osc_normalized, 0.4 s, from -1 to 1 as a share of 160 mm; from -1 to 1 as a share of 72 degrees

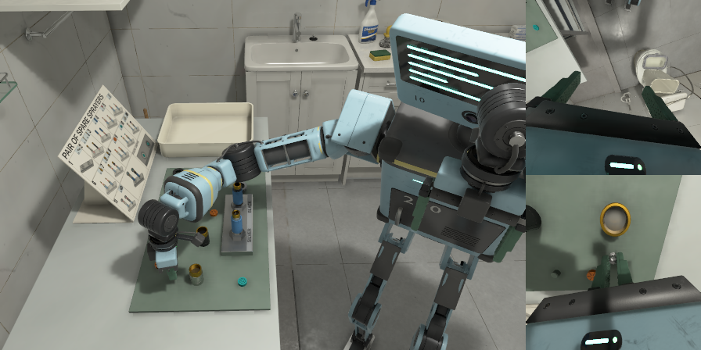R 512 -560 41, 0 0 -100, 73 69 0, 13. L 431 23 450, 0 0 -100, 0 100 0, 110. Base. Camera 931 -19 912, -65 -40 -64, -52 85 0

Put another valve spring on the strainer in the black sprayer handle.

[-0.243, 0.003, 0.252, 0.000, 0.000, 0.000, 0.82, 0.000, 0.000, 0.000, 0.000, 0.000, 0.000, -1.00, 0.000, 0.000, 0.000]
